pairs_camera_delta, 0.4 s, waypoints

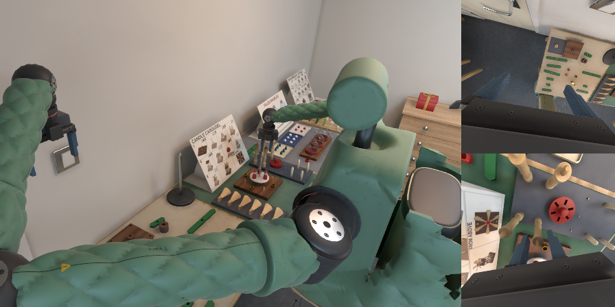R 203 -25 1889, -6 86 51, 100 5 3, 36. L -462 19 858, -6 86 50, 52 -40 76, 110. Base. Camera 1051, 6 -86 -50

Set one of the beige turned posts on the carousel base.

R: position x=+0 y=+0 z=+1 rotation rx=+0.1 ry=+0.0 rz=+0.0 grip=-36 | L: position x=+0 y=+0 z=+0
